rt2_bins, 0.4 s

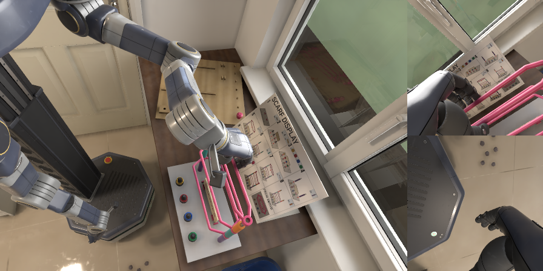R 66 -225 463, -81 12 -58, 50 -38 -78, 96, tips 15 -12 123, 21 106 124, 4 106 125, -13 107 122, -28 104 102. L 570 -67 1121, -1 -1 -100, -90 -44 1, 39, tips 15 -19 124, 21 -73 126, 4 -74 125, -12 -73 122, -28 -70 110. Base. Camera 496 -329 1656, -1 53 -85, 97 22 12

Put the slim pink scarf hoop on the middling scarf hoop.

0 128 128 128 128 128 128 0 128 128 128 128 128 128 128 128 128 128 128 128 128 128 128 128 128 122 127 128 128 190 128 128 128 128 128 128 128 128 128 128 128 128 128 128 128 128 128 128
